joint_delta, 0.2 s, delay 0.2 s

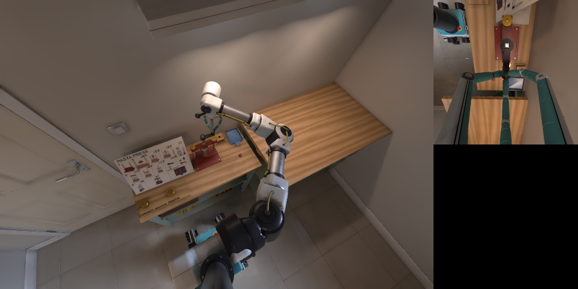R joints 74 49 -61 105 83 -109 82, 577 -273 347, -1 0 -100, 87 -50 -1, 12, tips 0 -11 199, 11 6 199, -12 7 199. Torso joints 464. Camera 38 -37 1211, 44 -21 -87, -44 -90 0

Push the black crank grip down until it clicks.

R506511459497500538493488t500505498i492496498m508495497
